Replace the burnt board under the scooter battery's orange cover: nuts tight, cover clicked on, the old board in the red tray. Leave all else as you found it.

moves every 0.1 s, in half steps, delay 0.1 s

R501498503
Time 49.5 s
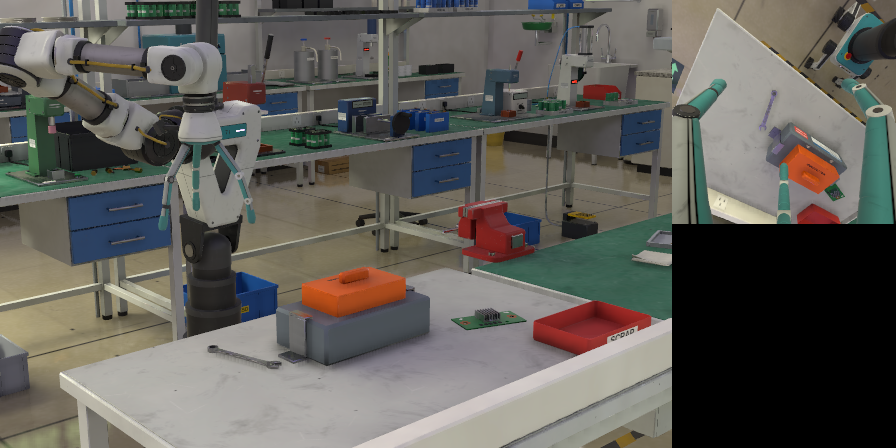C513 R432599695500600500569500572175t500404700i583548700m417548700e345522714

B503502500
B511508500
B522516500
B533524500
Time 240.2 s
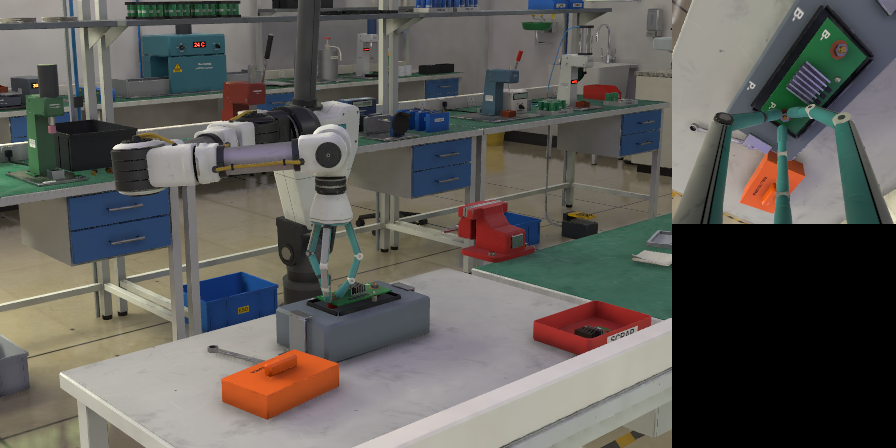C513 R493637691500600500567500425015t500490699i511505699m483507700e405572688

R503498502500652500500
R502498501500652500500i495497498m504501499
R500498500500650500500e495496504
R499498502500650500500i497496499
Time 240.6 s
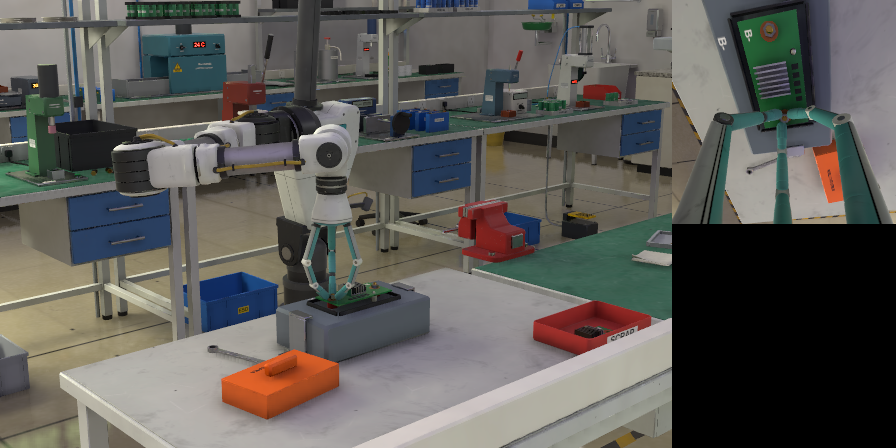C513 R494637691500600500481500402010t500490699i510506699m488505698e406572687

R499498502500650500500m502498500
R499498502500650500500
R499498502500650500500i495498498m501496499
R499498502500650500500
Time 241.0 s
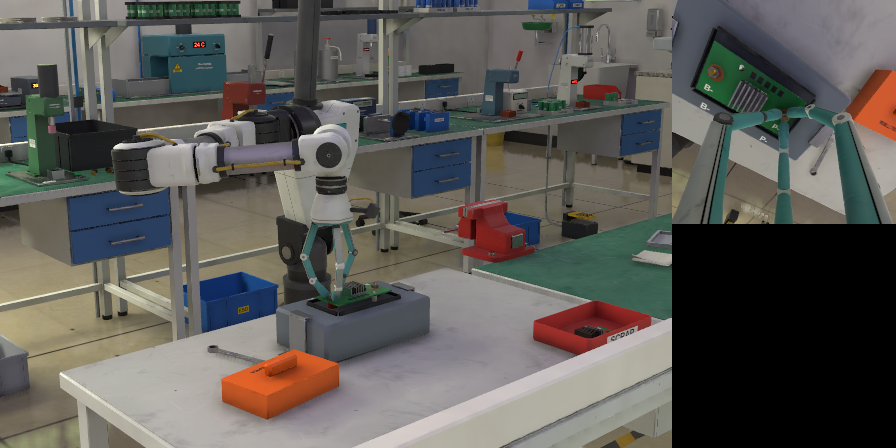C513 R494637691500600500422500438010t500490699i511505699m489506698e405572688

R499498502500650500500
R499498502500650500500
R498498503500650500500e493492503
R500498504500650500500i497497499
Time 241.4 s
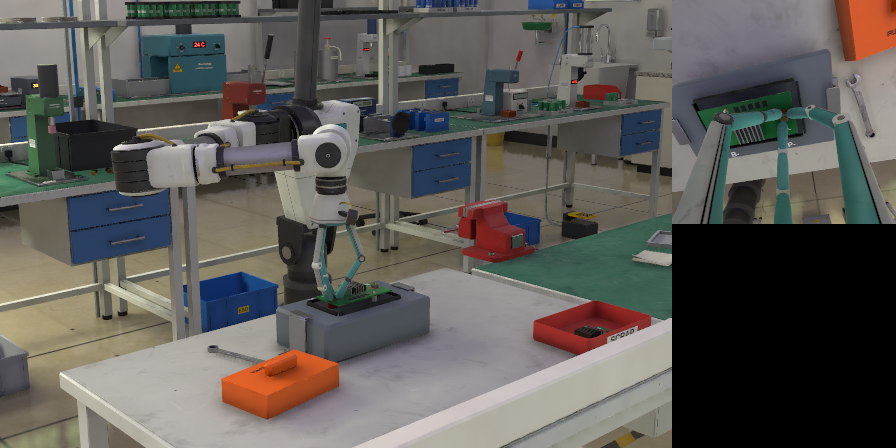C513 R494637691501600500403500524010t500490699i510506699m488504698e405572688

R500498504500650500500
R500498504500650500500
R500498504500650500500
R500498504502650501500
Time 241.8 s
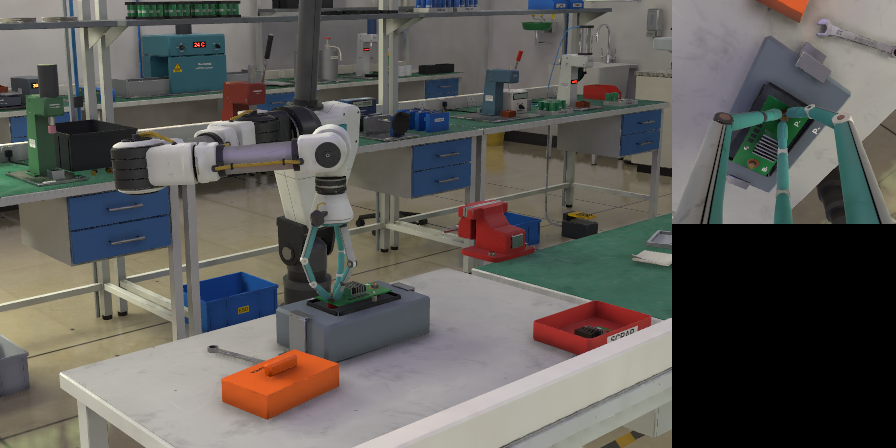C513 R494637691501600500450501587010t500490699i511505699m488504698e405571688

R500498504502650501500
R500498504502650501500
R500498504500650500500
R500498504500642500500
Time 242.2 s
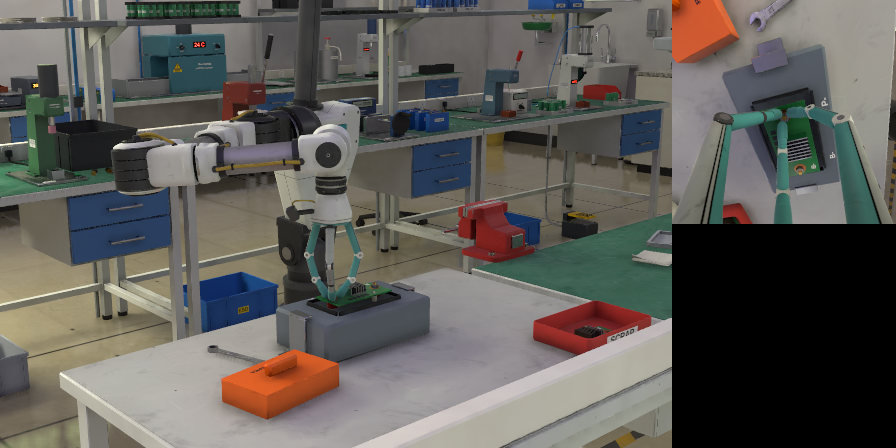C513 R494637691500600500529500596010t500490699i511505699m488504698e405572688

R500498504500604500500
R500498504500560500500
hold
R502498504500508500500
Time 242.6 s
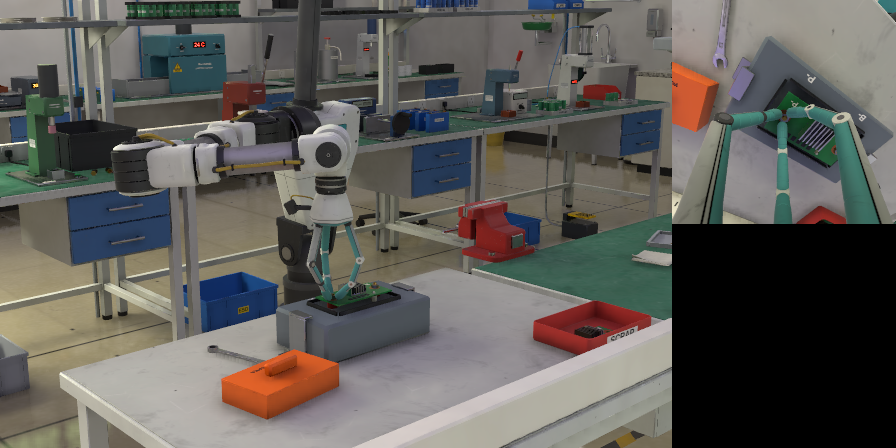C513 R493637691500600500574500567010t500490699i511505699m488504698e405572688

hold
hold
Rt500504499i497498499
R500498504500492500500t500501500i499500500m501499500
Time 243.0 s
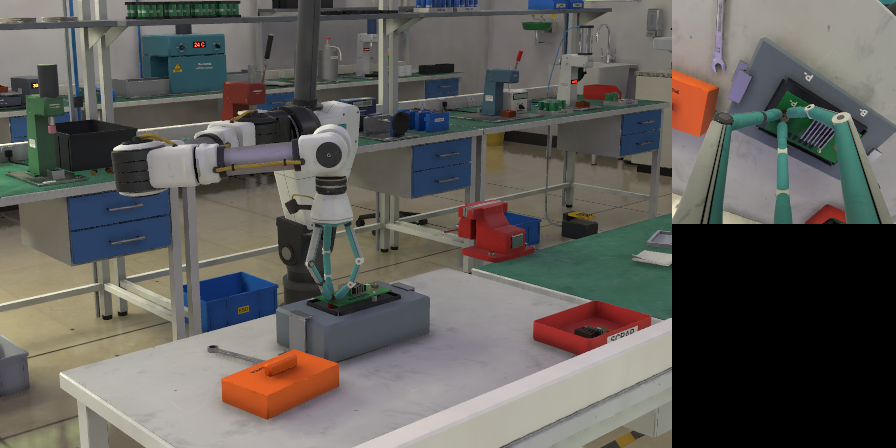C513 R493637691500600500576500565010t500490699i511505699m488504698e406572687

R500498504500454500500t500499500i501500500m499500500e492494505
R500498504500410500500t500499500i501501500m499501500
R501498503500376500500t500498500i502501500m498501500
R501498503500358500500t500498500i503502500m498502500
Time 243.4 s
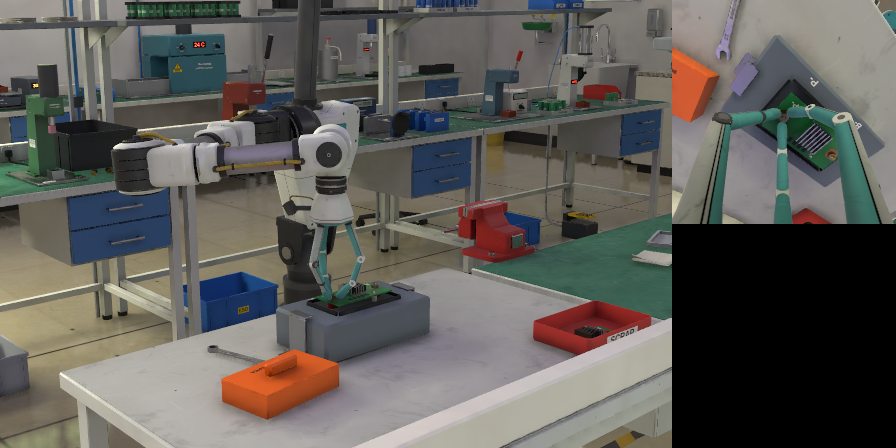C513 R493637691500600500555500583013t500488699i512505699m487504698e406572688

R502498501500352500500t500498500
R501498503500350500500t500498500m501500500
R501498503498350499500m502499500
R501498503498350499500
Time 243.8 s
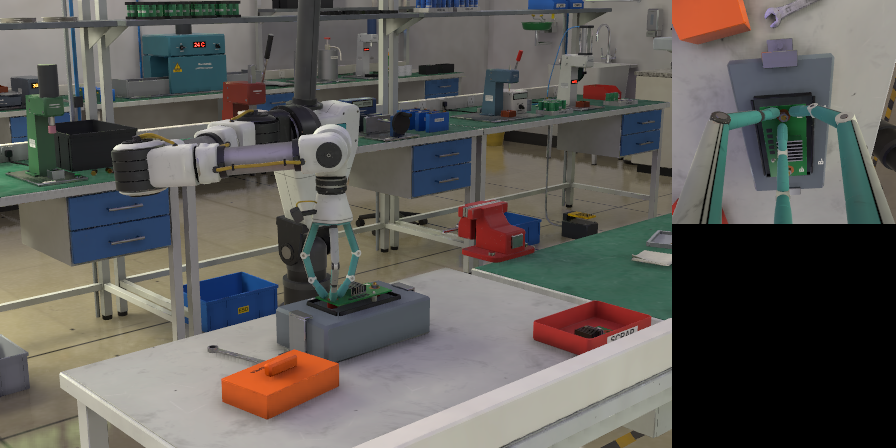C513 R494637691500600500470500595017t500485699i514507699m486505698e406572688

R501498503498350499500m501499500e495496504
R501498503500350500500
R501498503500350500500
R501498503500350500500
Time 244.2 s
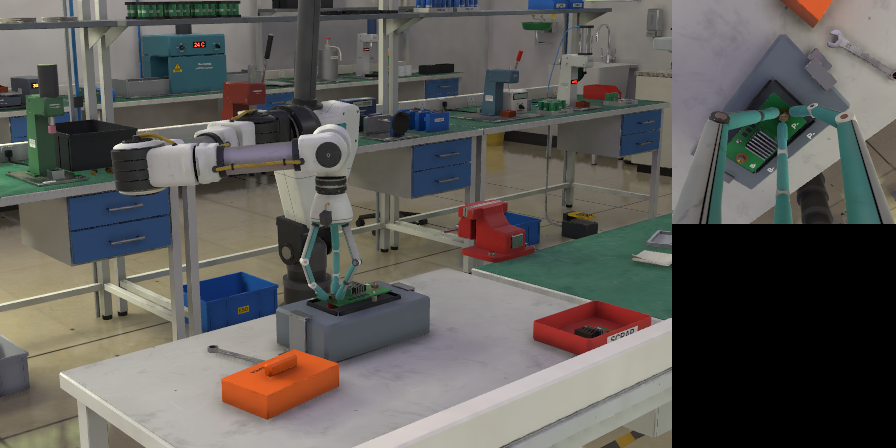C513 R494637691500600500415500553017t500485699i514507699m487504698e405572688

R500498504500350500500
R501498503498350499500
R501498503498350499500
R499498502498350499500t500501500
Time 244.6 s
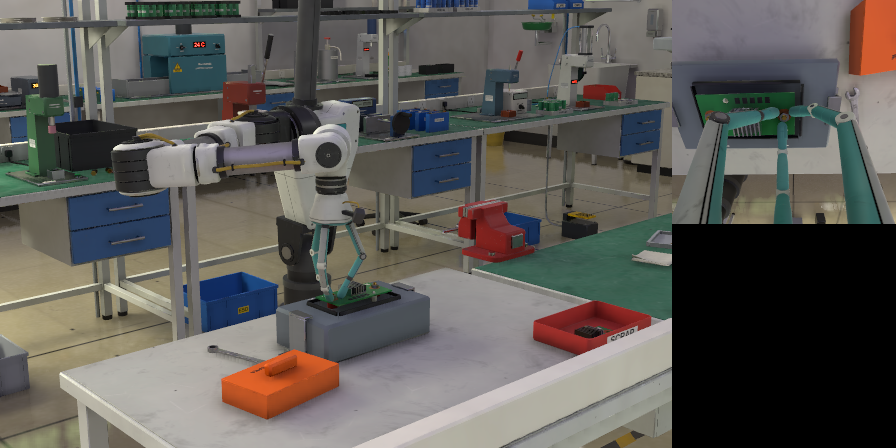C513 R494637691501600500406500465017t500485699i514507699m487504698e405572688

R499498502499352502500e492494502
R501498503499352502500
R501498503499350502500
R501498503500350500500
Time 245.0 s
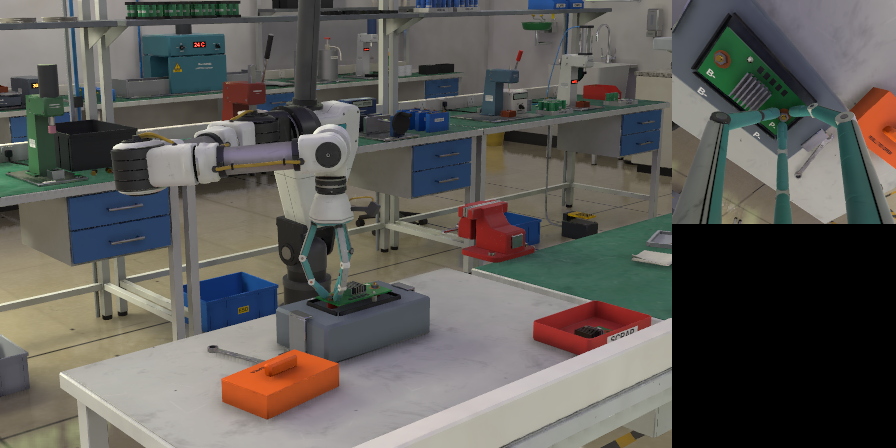C513 R494637691500600500460500408016t500486699i514507699m487504698e406571688

R500498504500350500500t500499500
R500498504500350500500
R501498503500350500500
R501498503500350500500
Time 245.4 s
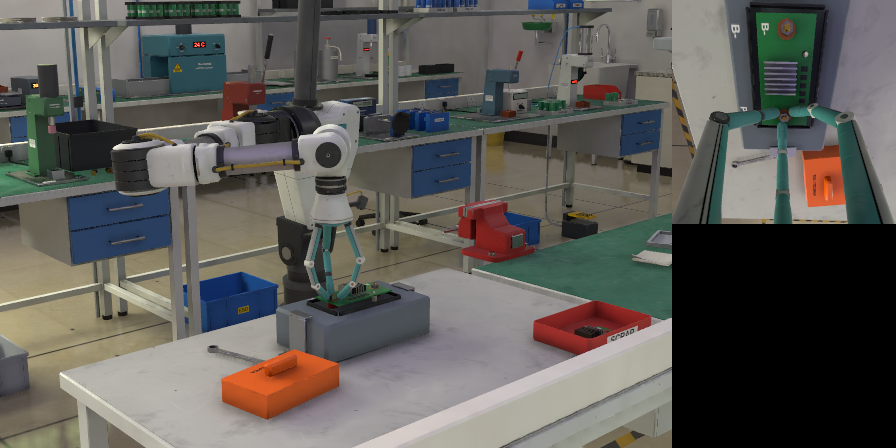C513 R494637691500600500539500408016t500486699i514507699m487504698e405572688

R501498503500350500500
R501498503498358499500t500502500i498500500m501503501e495498504
R501498503498396499500t500504500i496499500m503502501
R501498503498440499500m503501501
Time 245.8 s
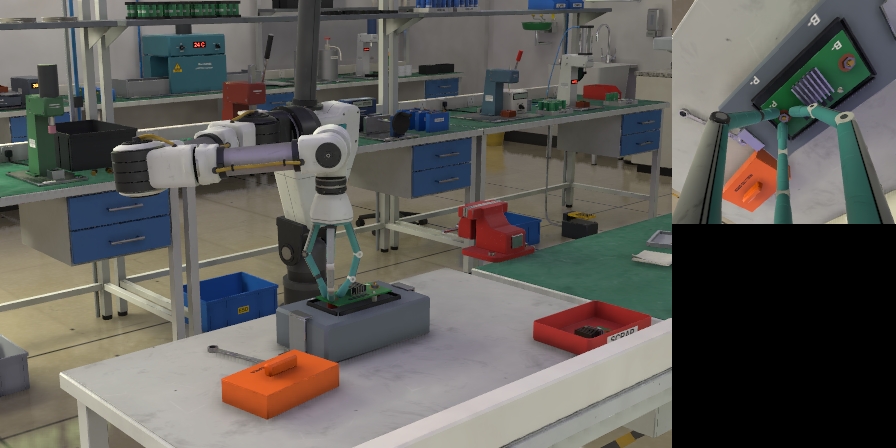C513 R494637691500600500589500454016t500487699i513507699m487506699e405572688

Rt500499500i496498500m503498500
R501498503499500502500i497498500m499500500
R501498503500544500500i496498500
R501498503500588500500t500504499i496498499m505498499
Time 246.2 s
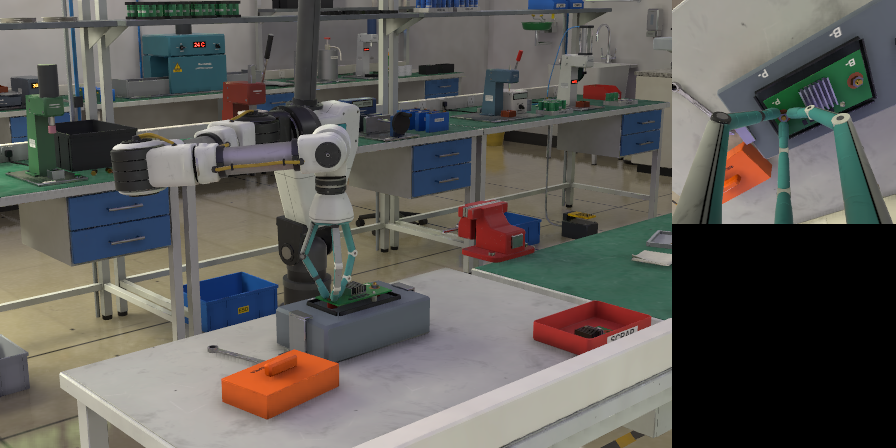C513 R494637691500600500594500465013t500487699i510505699m488506699e405572688

R499498502500624500500t500507498i494497497m508496497
R499498502500642500500t500505499i495498498m506496498
R499498502500648500500i495499498m504496498
R501498503500650500500i494499498e496496502
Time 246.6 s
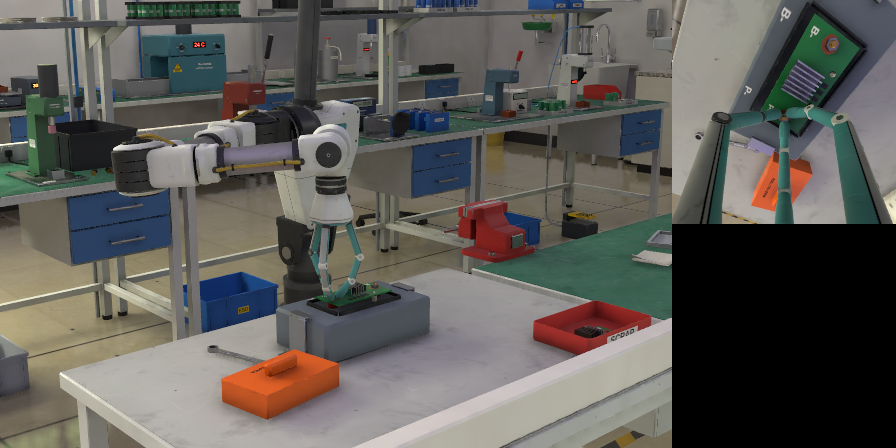C513 R494637691500600500549500413010t500488699i510504699m490506699e405572688

R501498503500650500500t500504499i493498498
R501498503500650500500t500505499m505496498
R499498502500650500500
R498498503500650500500m506496498
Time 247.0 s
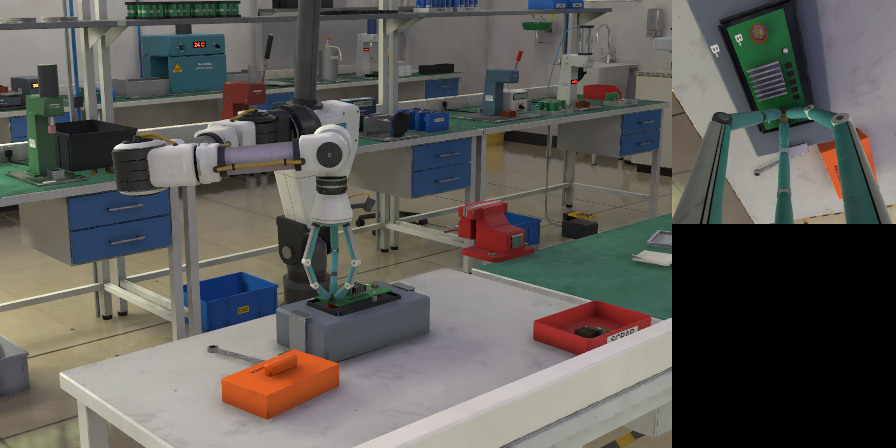C513 R494637691500600500471500404010t500489699i510505699m490506699e406572687

R498498503500650500500i493497497
R500498504500650500500
R501498503500650500500i494498498e492496502
R501498503500650500500
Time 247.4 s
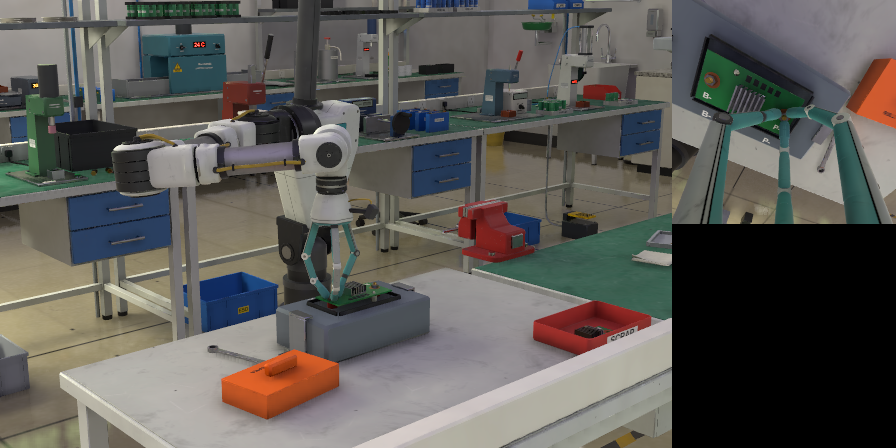C513 R494637691500600500416500446010t500489699i510505699m491506699e406572687

R501498503498650499500
R501498503500650500500t500504498i492498497m505496498
R498498503500650500500
R501498503500650500500
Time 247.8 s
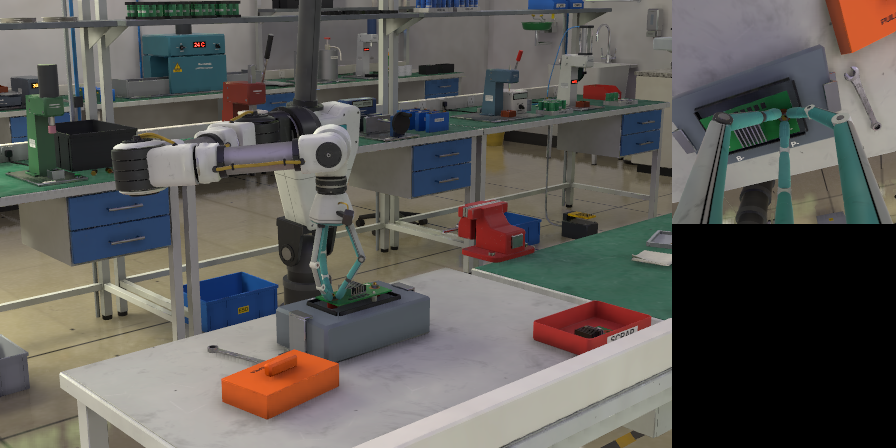C513 R494637691500600500403500524010t500489699i510505699m491506699e405572688

R501498503500650500500
R501498503500650500500e493494503
R501498503500650500500i493498498
R501498503500650500500
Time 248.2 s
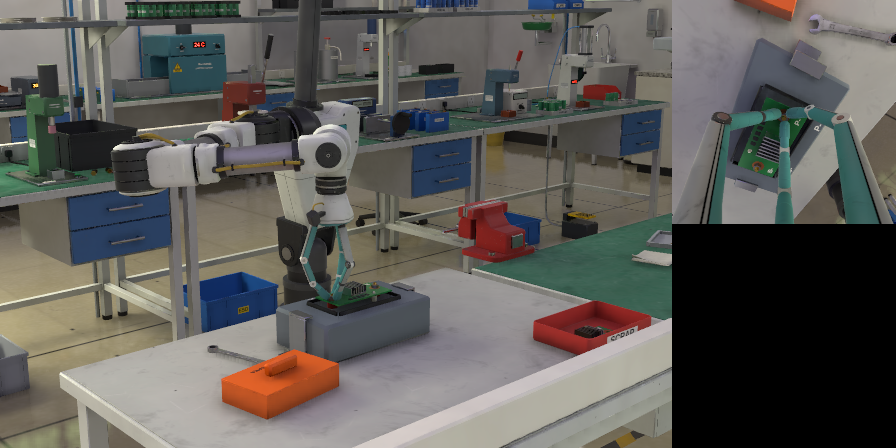C513 R494637691500600500450500587010t500488699i510505699m491507699e405572688

R501498503500650500500
R501498503500650500500
R501498503500650500500i494499498
R501498503500642500500
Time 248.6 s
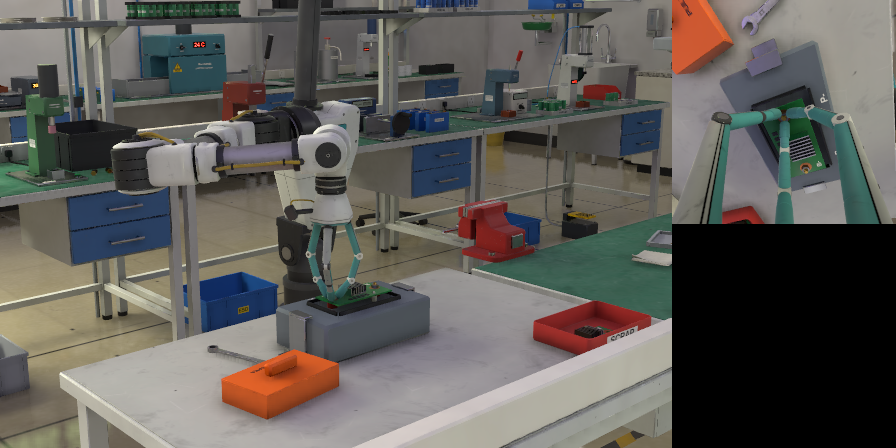C513 R494637691500600500529500596010t500489699i510505699m491507699e405571688

R501498503500604500500
R501498503500560500500
hold
hold
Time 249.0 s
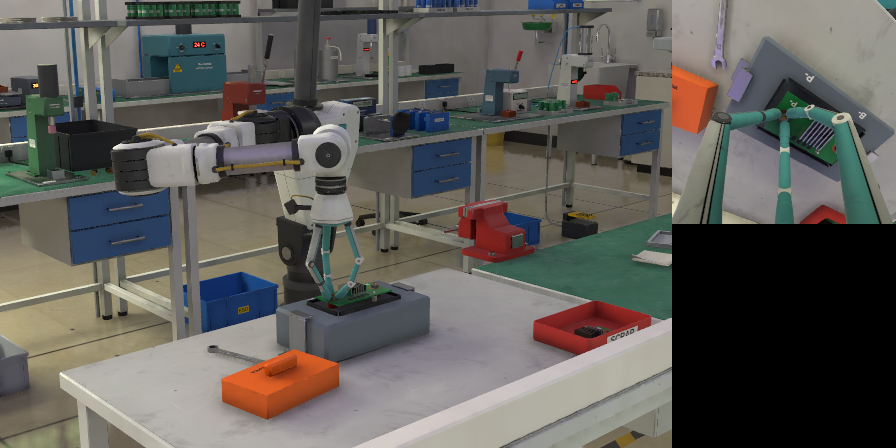C513 R494637691500600500574500567010t500489699i510505699m491507699e405572688

hold
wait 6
Rt500502499i497500499m502497499
R501500503500494500500t500499500i500500501m500500501
R501500503500456500500i501501500m499501500
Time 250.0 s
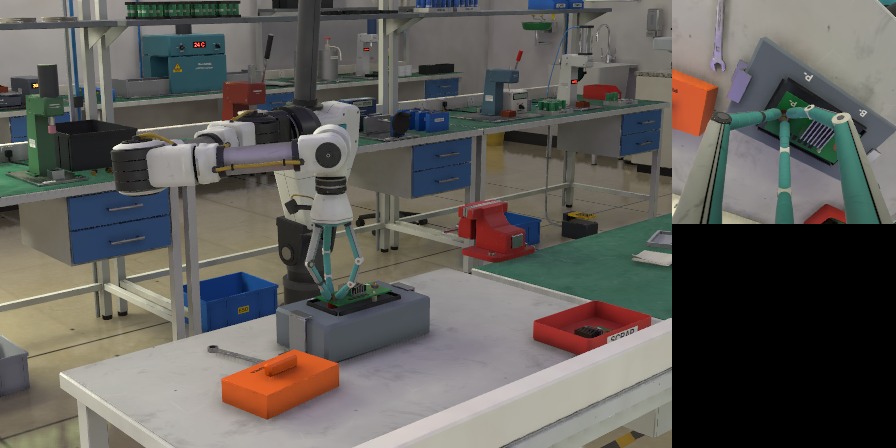C513 R494637691500600500575500566011t500488699i510505699m491507699e405572688

R501500503500412500500t500498500i502501500m498501500
R501500503499376502500t500498500i502501500m498502500
R500500504497358501500t500498500i503501500m498502500e491496503
R500498504497352501500t500498500m498502500
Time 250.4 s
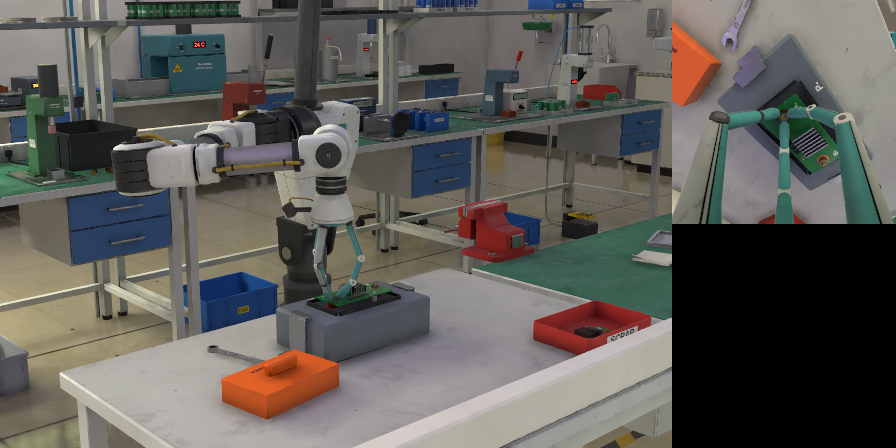C513 R494637691500600500530500595015t500486699i512507699m489507699e406572687

R498498503500348500500m498502500
R499498502500348500500i502500500
R501498503500350500500
R501498503500350500500t500501500
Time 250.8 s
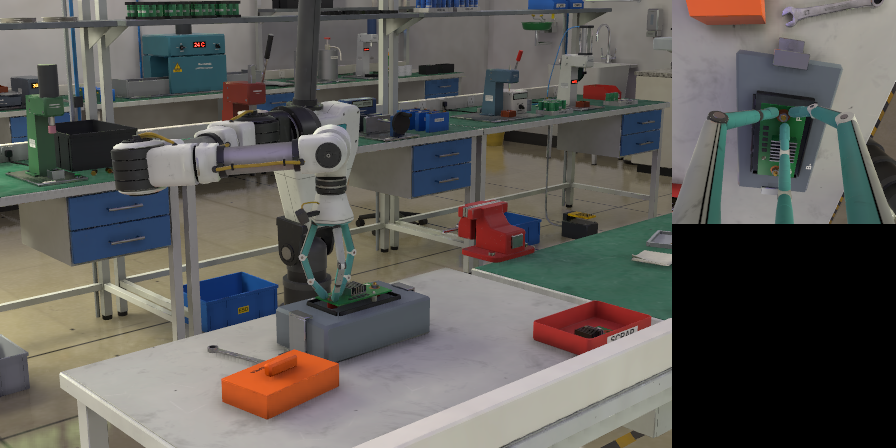C513 R494637691500600500451500587018t500485699i514507698m487509699e405572688

R501498503498350499500
R501498503498350499500
R501498503498350499500i500500501e495498504
R501498503499350502500
